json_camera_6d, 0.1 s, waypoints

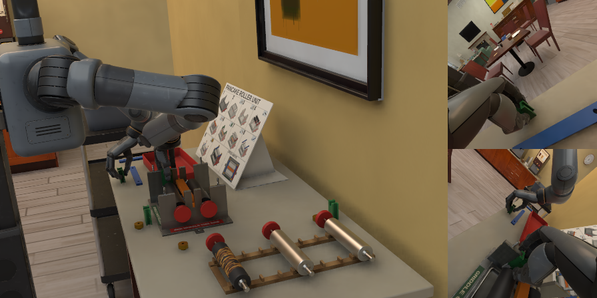R -178 76 1701, 11 93 34, -31 -30 90, 29, tips 17 24 123, 26 70 124, 6 70 125, -15 76 121. L -353 82 1913, 7 95 30, 93 -17 32, 11, tips 16 -35 122, 25 -62 124, 6 -63 124, -14 -58 121. Base. Camera 666, -8 -95 -31
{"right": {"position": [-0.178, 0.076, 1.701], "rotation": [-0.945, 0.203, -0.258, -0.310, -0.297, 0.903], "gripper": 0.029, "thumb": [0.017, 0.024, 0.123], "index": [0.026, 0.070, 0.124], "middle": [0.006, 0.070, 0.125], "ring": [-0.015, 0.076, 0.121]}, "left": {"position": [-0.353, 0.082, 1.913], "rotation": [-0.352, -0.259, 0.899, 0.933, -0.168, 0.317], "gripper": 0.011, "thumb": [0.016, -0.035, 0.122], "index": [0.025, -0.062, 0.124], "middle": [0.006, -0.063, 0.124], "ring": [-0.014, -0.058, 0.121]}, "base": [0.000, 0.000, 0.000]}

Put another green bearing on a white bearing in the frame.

{"right": {"position": [-0.178, 0.065, 1.698], "rotation": [-0.945, 0.203, -0.258, -0.310, -0.297, 0.903], "gripper": 0.029, "thumb": [0.017, 0.024, 0.123], "index": [0.026, 0.070, 0.124], "middle": [0.006, 0.070, 0.125], "ring": [-0.015, 0.071, 0.121]}, "left": {"position": [-0.355, 0.042, 1.901], "rotation": [-0.352, -0.253, 0.901, 0.932, -0.181, 0.313], "gripper": 0.000, "thumb": [0.020, -0.055, 0.114], "index": [0.024, -0.048, 0.119], "middle": [0.006, -0.056, 0.121], "ring": [-0.014, -0.057, 0.121]}, "base": [0.000, 0.000, 0.000]}
